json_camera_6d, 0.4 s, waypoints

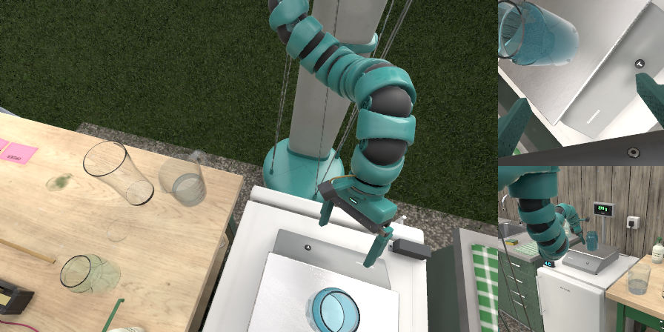R 199 151 516, -10 87 49, -50 -47 73, 110. Camera 743, -5 -51 -86
{"arm": {"position": [0.199, 0.151, 0.516], "rotation": [-0.859, 0.172, -0.482, -0.502, -0.471, 0.726], "gripper": 0.110}}

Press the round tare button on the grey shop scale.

{"arm": {"position": [0.189, 0.144, 0.532], "rotation": [-0.903, 0.132, -0.410, -0.419, -0.491, 0.764], "gripper": 0.110}}
